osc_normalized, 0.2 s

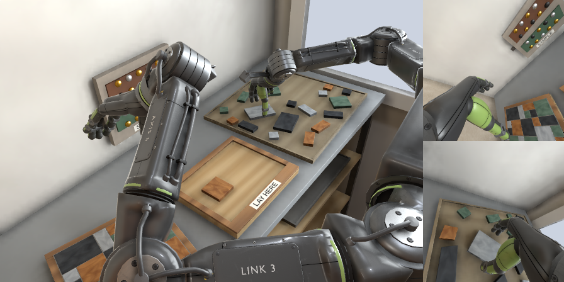R 552 -301 39, 2 0 -100, 80 -60 2, 71, tips 15 4 125, 24 90 125, 6 90 126, -10 40 65, -21 39 59. L 513 259 274, 14 29 -95, -99 0 -15, 96, tips 15 12 123, 21 -106 124, 4 -106 125, -13 -107 122, -28 -104 102. Base. Camera 45 570 701, 50 -60 -63, -80 -60 -5

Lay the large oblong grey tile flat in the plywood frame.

[-0.007, 0.002, -0.026, 0.003, 0.015, -0.001, -0.38, 0.000, 0.028, 0.000, 0.000, -0.032, 0.000, 0.000, -0.031, 0.000, 0.000, 0.000, 0.000, 0.000, 0.000, 0.000, 0.000, 0.000, 0.000, 0.000, 0.000, 0.000, -1.00, 0.000, 0.000, 0.000, 0.000, 0.000, 0.000, 0.000, 0.000, 0.000, 0.000, 0.000, 0.000, 0.000, 0.000, 0.000, 0.000, 0.000, 0.000]
